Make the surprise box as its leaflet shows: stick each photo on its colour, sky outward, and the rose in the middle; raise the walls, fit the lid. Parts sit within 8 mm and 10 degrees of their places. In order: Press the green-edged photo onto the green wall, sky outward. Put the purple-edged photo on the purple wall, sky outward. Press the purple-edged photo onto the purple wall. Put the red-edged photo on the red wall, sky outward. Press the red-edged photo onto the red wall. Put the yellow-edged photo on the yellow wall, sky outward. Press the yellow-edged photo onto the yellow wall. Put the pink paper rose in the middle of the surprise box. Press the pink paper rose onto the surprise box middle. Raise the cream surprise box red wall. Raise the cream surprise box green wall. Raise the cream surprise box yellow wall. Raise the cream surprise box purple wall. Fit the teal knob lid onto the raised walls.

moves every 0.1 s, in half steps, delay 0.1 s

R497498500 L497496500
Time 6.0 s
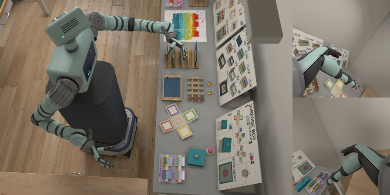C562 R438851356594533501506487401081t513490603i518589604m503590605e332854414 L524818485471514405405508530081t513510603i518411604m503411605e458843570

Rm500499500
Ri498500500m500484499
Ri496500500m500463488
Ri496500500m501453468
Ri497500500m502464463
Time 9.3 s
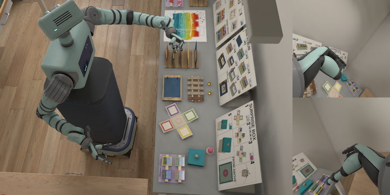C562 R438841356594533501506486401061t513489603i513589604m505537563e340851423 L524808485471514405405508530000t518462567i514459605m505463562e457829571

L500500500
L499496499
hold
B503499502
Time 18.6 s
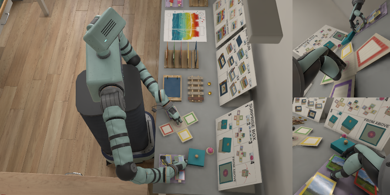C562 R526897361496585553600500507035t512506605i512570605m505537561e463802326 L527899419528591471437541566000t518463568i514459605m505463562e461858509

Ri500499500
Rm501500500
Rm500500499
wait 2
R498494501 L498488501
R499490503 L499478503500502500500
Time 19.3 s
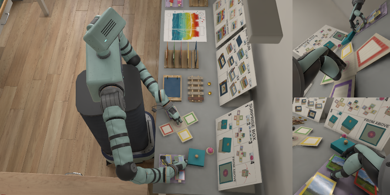C562 R526897361496585553600500507034t512506605i512570605m505537561e463802326 L527899419528591471437541566000t518463568i514460605m505463562e461858509

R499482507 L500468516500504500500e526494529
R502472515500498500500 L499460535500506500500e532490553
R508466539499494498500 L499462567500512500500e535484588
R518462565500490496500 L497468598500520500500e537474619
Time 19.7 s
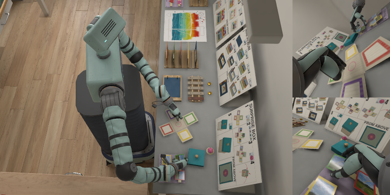C562 R527892365496585553600500509034t512507605i512570605m505537561e463799326 L527891427527591470440541569000t518463568i514460604m505463562e467856522

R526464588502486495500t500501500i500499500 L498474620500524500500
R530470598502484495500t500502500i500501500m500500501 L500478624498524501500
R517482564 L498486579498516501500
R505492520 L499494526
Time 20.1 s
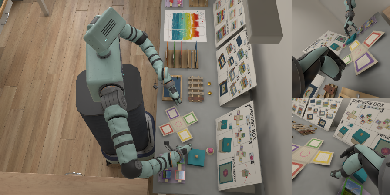C562 R533886383493585553598496518033t512508605i512570605m505537562e469799328 L527887449522591465452541577000t518463568i514460604m505463562e474846548

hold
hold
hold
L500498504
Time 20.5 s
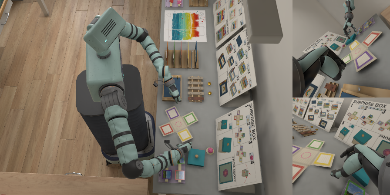C562 R533886382493584553598496518033t513508605i512570605m505537562e469799328 L527887449522591465452541578000t518463568i514460604m505463562e475845548

Rt500499500i500502500
R497496499t500496500i500504500 L499496514500502500500
R495496491500502500500 L498492529500506500500
R490500474498504501500 L500488553500510500500
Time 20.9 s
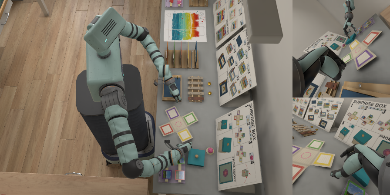C562 R533886382493584553598496518036t512506605i512573605m505537562e469799328 L527886451521591465453541578000t518463568i514460604m505463562e475844549

R484504454499508503500 L500486578500516500500
R479510438499510503500 L501488575498516501500
R477516430497512504500 L502490556498510501500
R480516440499510503500 L502492533500506500500
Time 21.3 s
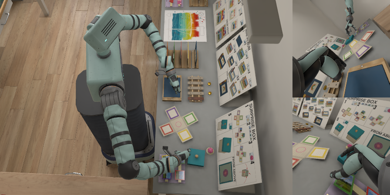C562 R530889371495585553599498512038t512505605i512574605m505537562e466798326 L527884466518591463461541582000t518463568i514460604m505463562e481830562

R486510459499506503500
R493504479
L497498502
hold
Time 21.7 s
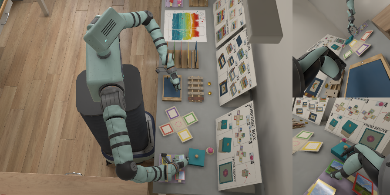C562 R528891363496585553600500508038t512505605i512574605m505537562e463797326 L528884468517591463462541583000t518463568i514460604m505463562e483825565

hold
R497496502
hold
hold
L497496499
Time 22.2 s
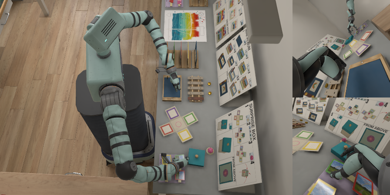C562 R527891363496585553600500508038t512505605i512574605m505537562e463797326 L527884468517591463462541583000t518463568i514460604m505463562e483825565

hold
hold
R497504502
R494512501
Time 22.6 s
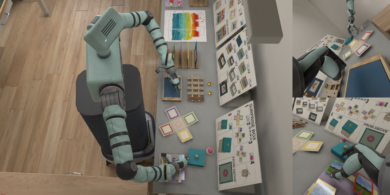C562 R527891363496585553600500508038t512505605i512574605m505537562e463797326 L527884468517591463462541583000t518463568i514460604m505463562e483825565

R494518501
R497520502
R498514501
R498508501
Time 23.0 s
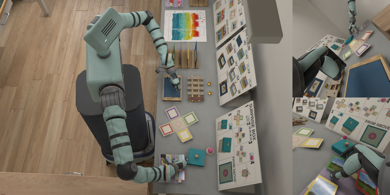C562 R527896363496585553600500508038t512505605i512574605m505537562e463802326 L527884468517591463462541583000t518463568i514460604m505463562e483825565

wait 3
Rt500501500
Ri500499500
Rt500502500i500498500
Rt500501500i500499500
Rm500500499
Rm500500501
Ri500499500m500500499
hold
hold
Rt500499500m500500501
Rt500501500i500499500m500500501
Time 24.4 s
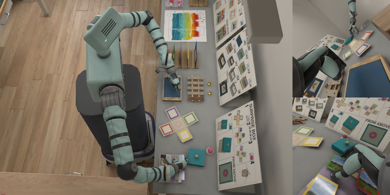C562 R527897363496585553600500508035t512507605i512571605m505536561e463802327 L527884468517591463462541583000t518463568i514460604m505463562e483825565

Rm500499500
Rt500501500m500500499
Rt500501500i500499500m500500501
Rm500500501
Ri500499500m500501500
hold
Ri500499500m500500499
hold
hold
Ri500499500
hold
hold
Rm500500499
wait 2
R498494501
R499490503
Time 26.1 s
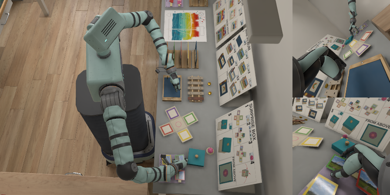C562 R527897363496585553600500508034t512507605i513570605m505537560e463802327 L527884468517591463462541583000t518463568i514460604m505463562e483825565

R500480509
R503470521502498499500
R512464550501492497500
R523462579500488496500
